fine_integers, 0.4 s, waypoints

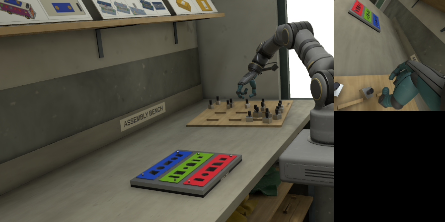R 442 -317 107, 1 2 -100, 64 77 3, 12, tips 14 22 90, 14 58 91, 5 36 62. Base. Camera -129 1218 433, 52 -83 -21, -85 -51 -10
44186,-31676,10653,10644,29524,427,1235,1415,2208,9034,1429,5756,9143,507,3649,6220,0,0,0

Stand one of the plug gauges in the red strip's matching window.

43903,-31670,5716,10758,29460,404,1245,1397,2284,8992,1370,5763,9150,503,3655,6162,0,8,0
